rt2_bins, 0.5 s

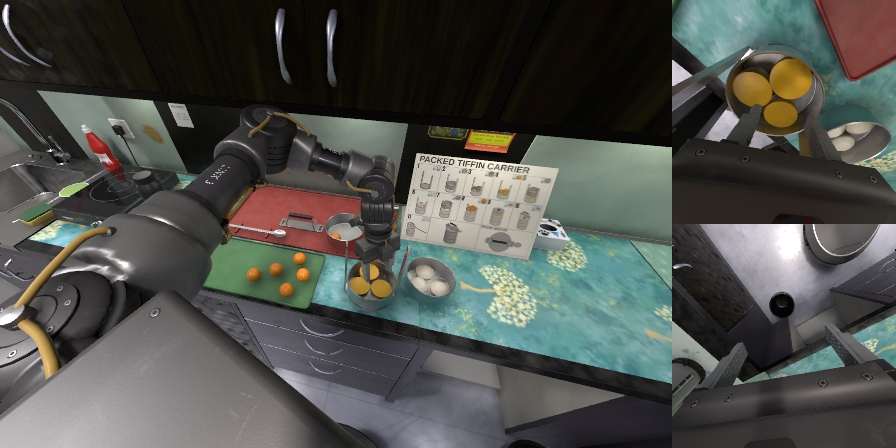R 355 -523 327, 0 0 -100, 0 100 0, 110. L 516 160 87, -10 -18 -98, 86 -50 0, 62. Base. Head 33 44. Camera 119 44 658, 61 39 -69, 54 -84 0

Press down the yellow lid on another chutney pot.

0 128 128 128 128 128 128 0 137 145 128 154 110 31 112 128 128 128 128 128
